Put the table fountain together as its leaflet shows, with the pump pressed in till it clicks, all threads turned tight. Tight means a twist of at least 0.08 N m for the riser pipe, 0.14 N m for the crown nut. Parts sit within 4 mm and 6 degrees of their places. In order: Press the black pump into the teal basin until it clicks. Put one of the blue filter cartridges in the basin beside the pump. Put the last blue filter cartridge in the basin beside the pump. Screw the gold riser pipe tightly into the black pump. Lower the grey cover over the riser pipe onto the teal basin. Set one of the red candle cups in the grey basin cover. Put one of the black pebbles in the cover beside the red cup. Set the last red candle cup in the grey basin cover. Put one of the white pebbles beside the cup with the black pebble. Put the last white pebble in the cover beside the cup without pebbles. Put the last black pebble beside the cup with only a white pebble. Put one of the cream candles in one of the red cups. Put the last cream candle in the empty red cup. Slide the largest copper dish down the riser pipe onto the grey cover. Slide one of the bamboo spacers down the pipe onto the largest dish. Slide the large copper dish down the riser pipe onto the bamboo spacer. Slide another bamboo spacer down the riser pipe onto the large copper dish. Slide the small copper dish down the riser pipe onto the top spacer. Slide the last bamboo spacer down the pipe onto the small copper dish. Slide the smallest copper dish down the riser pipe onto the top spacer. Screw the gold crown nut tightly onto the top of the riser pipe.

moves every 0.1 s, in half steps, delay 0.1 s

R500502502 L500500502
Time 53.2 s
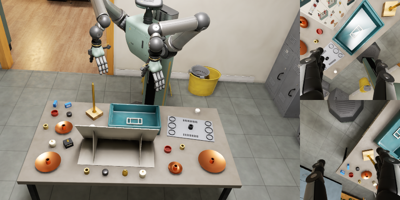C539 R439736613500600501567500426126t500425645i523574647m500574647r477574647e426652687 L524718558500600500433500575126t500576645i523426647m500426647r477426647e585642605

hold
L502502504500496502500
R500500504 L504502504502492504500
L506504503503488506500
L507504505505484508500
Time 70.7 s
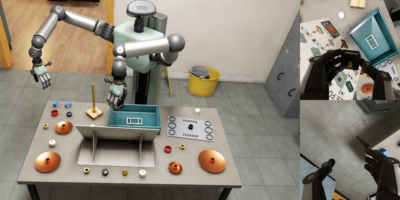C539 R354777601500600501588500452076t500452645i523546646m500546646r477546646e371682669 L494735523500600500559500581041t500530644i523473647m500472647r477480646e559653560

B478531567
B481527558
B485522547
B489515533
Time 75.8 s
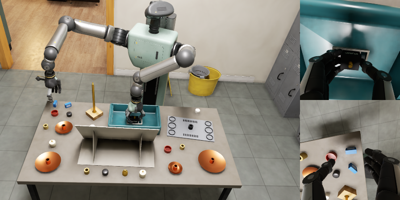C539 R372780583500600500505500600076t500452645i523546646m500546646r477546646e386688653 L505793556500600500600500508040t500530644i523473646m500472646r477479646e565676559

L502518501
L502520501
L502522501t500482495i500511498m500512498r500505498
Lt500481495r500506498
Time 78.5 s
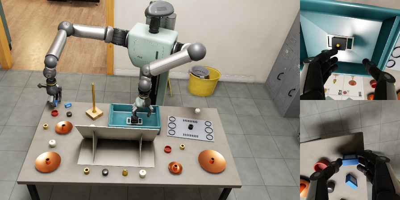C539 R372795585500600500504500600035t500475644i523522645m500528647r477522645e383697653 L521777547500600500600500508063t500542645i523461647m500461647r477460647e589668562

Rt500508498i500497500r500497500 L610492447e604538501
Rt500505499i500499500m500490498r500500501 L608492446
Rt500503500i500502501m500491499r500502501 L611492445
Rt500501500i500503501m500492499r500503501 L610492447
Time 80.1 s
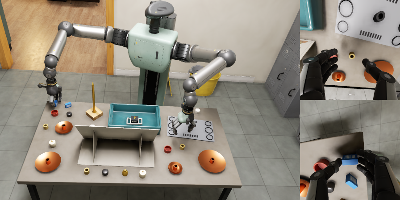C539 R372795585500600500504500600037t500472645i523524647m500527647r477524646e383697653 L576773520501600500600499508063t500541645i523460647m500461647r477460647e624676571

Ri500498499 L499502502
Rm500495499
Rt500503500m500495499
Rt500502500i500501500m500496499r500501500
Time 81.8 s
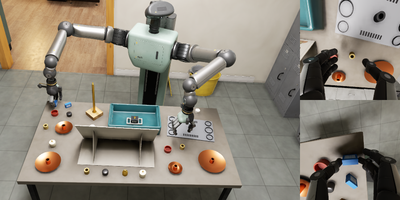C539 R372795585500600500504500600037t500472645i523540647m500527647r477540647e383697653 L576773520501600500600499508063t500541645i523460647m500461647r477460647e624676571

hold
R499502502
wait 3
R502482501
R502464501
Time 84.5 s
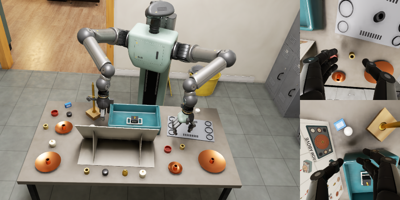C539 R465772541499600500498500600032t500474644i523540647m500524646r477540647e428678601 L576773520501600500600499508063t500541645i523460647m500461647r477460647e624676571

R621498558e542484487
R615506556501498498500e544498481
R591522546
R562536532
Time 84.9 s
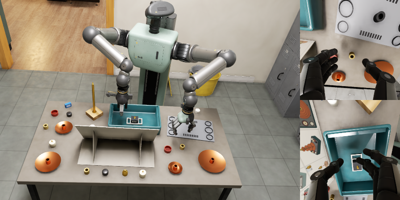C539 R492773554500600500496500600032t500474644i523541646m500524646r477540647e438676598 L576773520501600500600499508063t500541645i523460647m500461647r477460647e624676571

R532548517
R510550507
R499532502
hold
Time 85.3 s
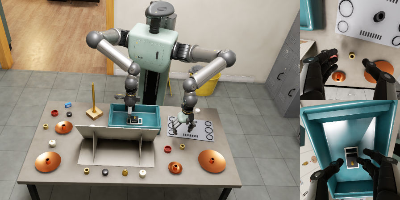C539 R496781556500600500496500600032t500474644i523541646m500524646r477540647e440681595 L576773520501600500600499508063t500541645i523460647m500461647r477460647e624676571

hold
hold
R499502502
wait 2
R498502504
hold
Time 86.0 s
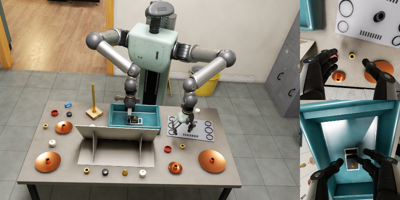C539 R496782556500600500496500600032t500474644i523541646m500524646r477540647e439682595 L576773520501600500600499508063t500541645i523460647m500461647r477460647e624676571

hold
hold
R492482498498496504500
R479464492497494507500
R442464478493488514500
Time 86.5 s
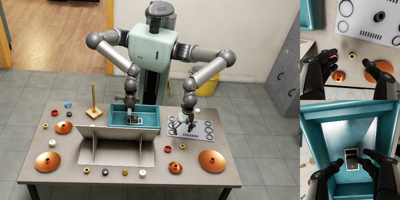C539 R495779555499600499495501600032t500474644i523541646m500524646r477540647e440679596 L576773520501600500600499508063t500541645i523460647m500461647r477460647e624676571

R412476466490484522500
R434488475493488514500
R475496492
hold
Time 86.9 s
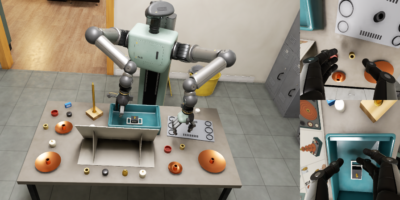C539 R481775550489599494486505599032t500474644i523541646m500524646r477540647e438675599 L576773520501600500600499508063t500541645i523460647m500461647r477460647e624676571

R501502503499500502500
Rr500501500
Rt500493502i500510501m500507502r500510501
Rt500477505i500528500m500520504r500524500
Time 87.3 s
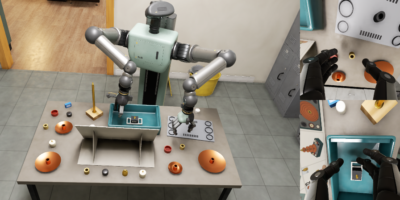C539 R481775550488599493485505599032t500474644i523541646m500524646r477541647e438675598 L576773520501600500600499508063t500541645i523460647m500461647r477460647e624676571

Rt500460503i500544494m500537503r500550489
Rt500460500i500548484m500539500r500548484
Rt500470496i500528488m500527497r500532486
Rt500482496i500513491m500517496r500517489
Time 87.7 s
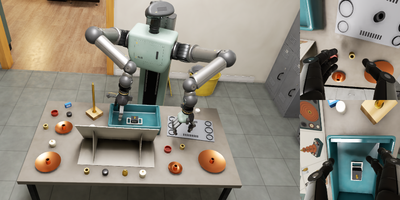C539 R481775550488599493486505599107t500437649i523590639m500562650r477591638e438675598 L576773520501600500600499508063t500541645i523460647m500461647r477460647e624676571

Ri500509493r500509493
Rt500495498
R497500501t500500499m500499500r500501499
R482498496498498504500t500504499m500494500
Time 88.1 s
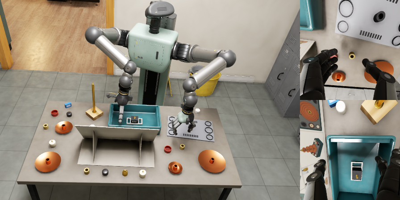C539 R481775550488599494485505599126t500426645i523602630m500573647r477601631e438675598 L576773520501600500600499508063t500541645i523460647m500461647r477460647e624676571

R464498487497494507500t500507500m500491500
R436502476492488516500t500509500m500490500
R412506466491482524500t500510500m500490500e501486507
R399508460489478532500t500509499m500490499
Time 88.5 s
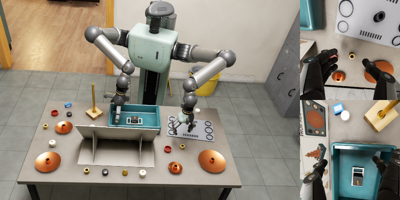C539 R468775544477597488476507597108t500435646i523602630m500561647r477601631e437673600 L576773520501600500600499508063t500541645i523460647m500461647r477460647e624676571

R397508459489476537500t500507499m500489499
R395510460490474540500t500506500m500489500
R398514462491476538500t500506500m500489500
R414522467493482532500t500508500m500489500
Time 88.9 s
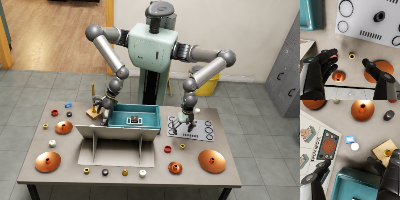C539 R448776536458588477459505591089t500442645i523602630m500549646r477601631e439673599 L576773520501600500600499508063t500541645i523460647m500461647r477460647e624676571

R434530475495486524500t500509500m500495500e493538483
R464540487497490516500t500509500m500495500e493544481
R487542498497496510500t500509499
R501528503t500509499
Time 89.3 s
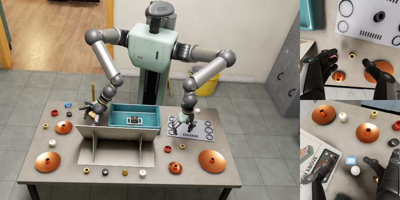C539 R436783531448580470451500587072t500451645i523602630m500541646r477601631e438680596 L576773520501600500600499508063t500541645i523460647m500461647r477460647e624677571

Rt500499500m500496500
Rt500504500i500499501m500487498r500499500 L499500502
Rt500502500i500501499m500500501r500502498
R499504502t500505500m500502500
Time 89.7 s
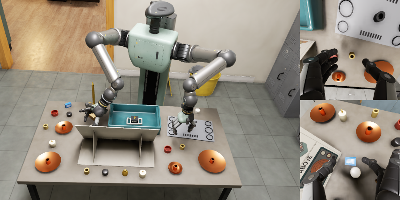C539 R436785531447579470451500587060t500455645i523601631m500533646r477599632e439681595 L576773520501600500600499508063t500541645i523460647m500461647r477460647e624676571

R499524502500498500500t500505500m500503501
R496546503t500505500e493540488
R496552503t500503500i500501499m500494500r500502498e486552487
R499546502t500508499i500499501m500486498r500499500e492542489
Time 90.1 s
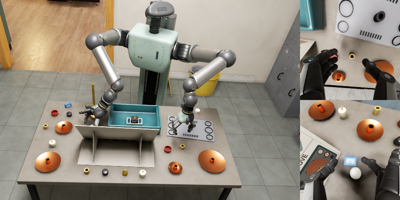C539 R436792532447579470450500587058t500460645i523601631m500536647r477600631e437688593 L576773520501600500600499508063t500541645i523460647m500461647r477460647e624677571

R501532503t500501500i500502498m500500499r500502498e500528491
R501524503m500505500r500504496
R499516502r500504496
R499510502t500499500i500503497r500504496
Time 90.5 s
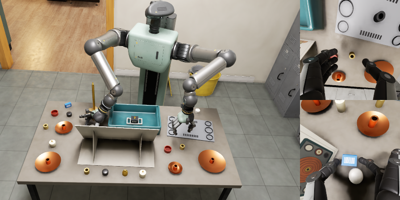C539 R436798532447579470450500587053t500463645i523601631m500533646r477598633e437692592 L576773520501600500600499508063t500541645i523460647m500461647r477460647e624676571

hold
Rr500506495
Rr500507494
hold
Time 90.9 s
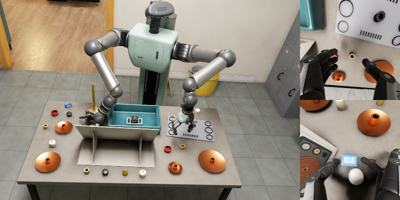C539 R436799532447579470450500587056t500462645i523601631m500536646r477600632e437692592 L576773520501600500600499508063t500541645i523460647m500461647r477460647e624676571

R499502502t500502500i500502498m500499500r500502498
Rt500505500m500495500
Rt500509500m500492500r500499501
Rt500511500m500489500
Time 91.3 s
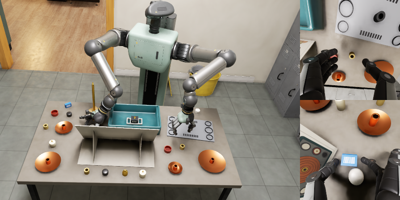C539 R436799532447579470450500587052t500464645i523600631m500534646r477603628e437692592 L576773520501600500600499508063t500541645i523460647m500461647r477460647e624676571

Rt500503500m500496500r500499501
Rt500509498i500500499m500487497r500497503
Rt500516496i500497502m500478493r500494505
Rt500518495i500494504m500477492r500493506
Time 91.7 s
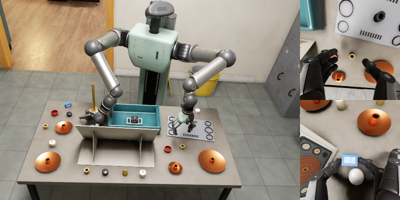C539 R436799532447579469450500587036t500471645i523598633m500525646r477602630e437692592 L576773520501600500600499508063t500541645i523460647m500461647r477460647e624676571

Rt500512497i500495504m500485496r500494505
Rt500513497i500497502m500482495r500494505
Rt500515496i500499501m500480494r500494505
Rt500516495i500499501m500477492r500492506
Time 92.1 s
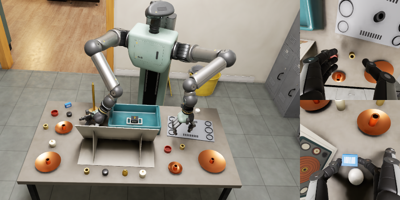C539 R436799532447579470450499587035t500472645i523590639m500525646r477598633e437692592 L576773520501600500600499508063t500541645i523460647m500461647r477460647e624676571

Ri500498501r500491506
Ri500499501
Rr500493505
hold
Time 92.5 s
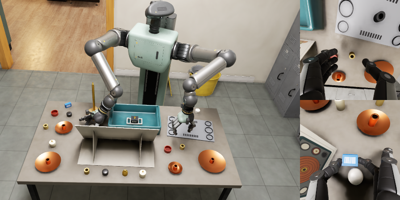C539 R436799532446579470450499587034t500473644i523587641m500525646r477595635e437692592 L576773520501600500600499508063t500541645i523460647m500461647r477460647e624676571

hold
Ri500504498r500507494
hold
Ri500503498r500507494
Ri500505496r500508493
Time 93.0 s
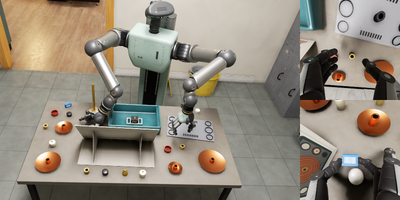C539 R436799532447579470450499587034t500473644i523590639m500525646r477601630e437692592 L576773520501600500600499508063t500541645i523460647m500461647r477460647e624676571

Ri500505496r500503498
Rr500499500
Ri500504497r500498502
hold
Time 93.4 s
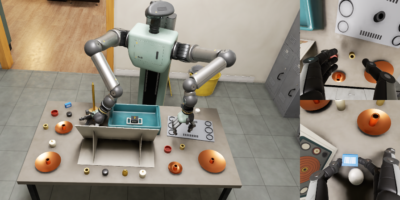C539 R436799532447579469450500587034t500473644i523591639m500525646r477603629e437692592 L576773520501600500600499508063t500541645i523460647m500461647r477460647e624676571

hold
R497494501
R496482500
R496464500
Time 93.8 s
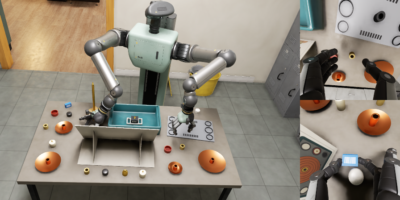C539 R436798532447579469450500587034t500473644i523593637m500525646r477603629e437691593 L576773520501600500600499508063t500541645i523460647m500461647r477460647e624676571

R494452499497502496500
R485460499492516476500
R478476500486530451500e398496555
R470484501483536439500e371518573
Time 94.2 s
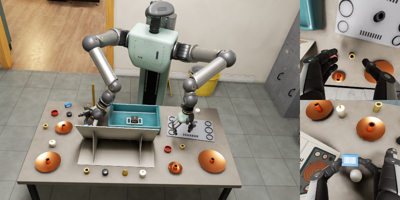C539 R434789531454584470458509590034t500473644i523593637m500525646r477603629e425686599 L576773520500600500600500508063t500541645i523460647m500461647r477460647e624676571

R468486502486538433500
R469490500490534433500
R469496500494532430500
R469502500498530430500
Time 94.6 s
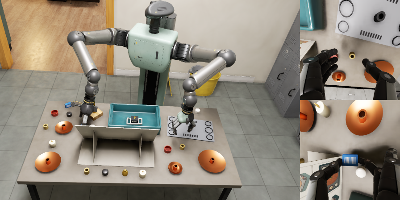C539 R428787531490595470493530595034t500473644i523593637m500525646r477603629e402693616 L576773520500600500600500508063t500541645i523460647m500461647r477460647e624676571

R468508502501526429500
R469512500503520428500
R468516502505518425500
R468522502508514424500
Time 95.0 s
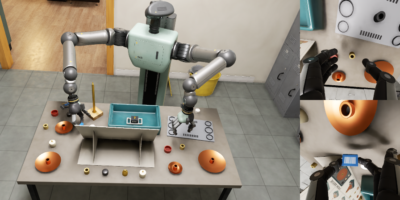C539 R423788531534589469526522594034t500473644i523593637m500525646r477603629e393705626 L576773520501600500600499508063t500541645i523460647m500461647r477460647e624676571

R470526501507510430500
R484530501503504457500
R495534502501500485500
R501526503
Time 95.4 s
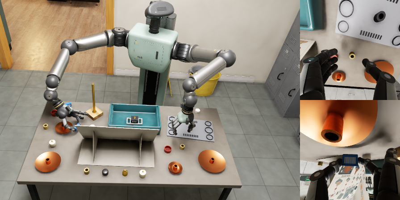C539 R418793531564570470538505592034t500473644i523593637m500525646r477603629e394716624 L576773519501600500600499508063t500541645i523460647m500461647r477460647e624676571

R502518501
R502512501
hold
Ri500503497
